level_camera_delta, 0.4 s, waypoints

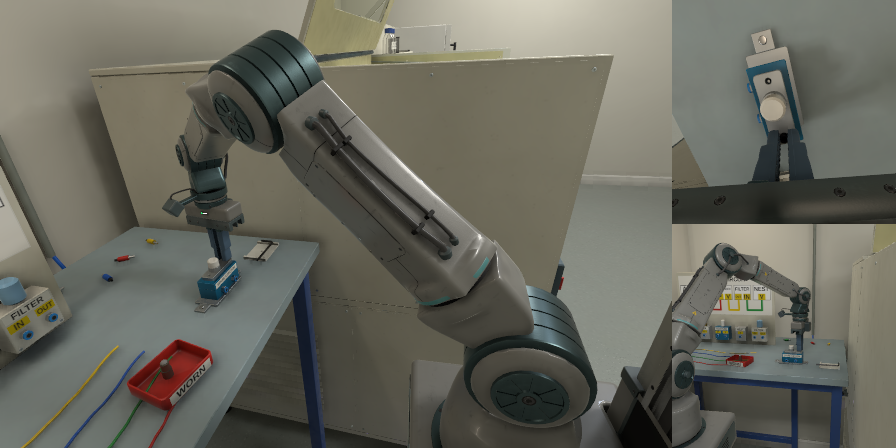R -263 383 659, 0 100 0, -92 0 40, 8. Base. Camera 453, -2 44 90, 100 5 0

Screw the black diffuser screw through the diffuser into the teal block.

R500499500500596500492 B500500500
